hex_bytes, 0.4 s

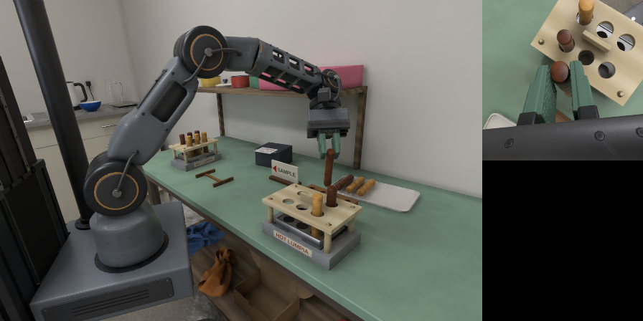R 196 205 598, -9 74 -67, -99 0 14, 18. Base. Camera 1155, -2 34 94, 100 7 0

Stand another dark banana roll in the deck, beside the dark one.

8E496C8CC939B25710D1B800800800
